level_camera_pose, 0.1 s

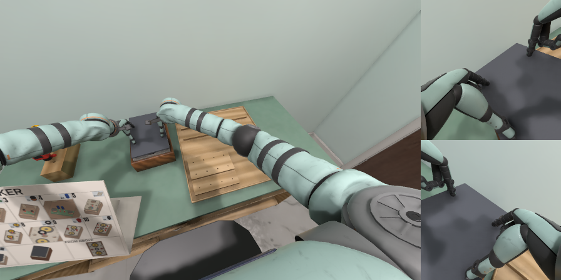R -221 522 471, -26 96 -10, -36 0 93, 60, tips 13 -11 103, 13 88 104, 5 36 62. L -332 522 430, 25 96 10, 34 1 -94, 61, tips 13 11 103, 13 -89 104, 5 -36 63. Base. Head -17 47. Camera 633, 2 79 61, 100 -3 0
R445630368474596490464500593060t500500500i500500500m500500500 L417631358525596510534501406061t500500500i500500500m500500500 B500500500 E500500

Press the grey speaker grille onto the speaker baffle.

R445633368474596490464500593060t499501501i500501500 L417632357t500499500i500499500
